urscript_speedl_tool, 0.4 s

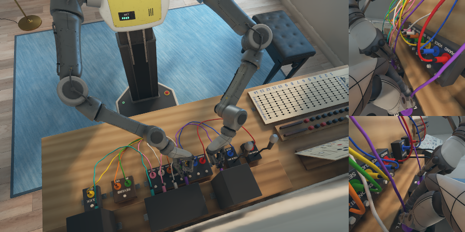R 79 923 200, 14 65 -74, 97 7 24, 0, tips 17 42 134, 19 58 135, 7 47 71, -11 44 63. L 231 921 244, 28 67 -69, 95 -7 32, 0, tips 17 -40 135, 20 -56 136, 7 -47 71, -11 -45 63. Base. Camera 1074, 3 88 47, 100 -4 0

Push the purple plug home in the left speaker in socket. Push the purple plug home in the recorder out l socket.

speedl(in_tool([-0.024, 0.002, 0.027, 0.00, 0.00, 0.00]), a=5) # right
rq_move(255) # right
set_thumb([0.000, -0.002, 0.002]) # right
set_index([0.000, 0.000, 0.000]) # right
set_middle([0.000, 0.003, -0.005]) # right
set_ring([0.000, 0.006, -0.004]) # right
speedl(in_tool([-0.026, -0.001, 0.027, 0.00, 0.00, 0.00]), a=5) # left
rq_move(255) # left
set_thumb([0.000, 0.001, -0.001]) # left
set_index([0.000, 0.000, 0.000]) # left
set_middle([0.000, -0.003, -0.007]) # left
set_ring([0.000, -0.003, -0.005]) # left
set_base([0.000, 0.000, 0.000])
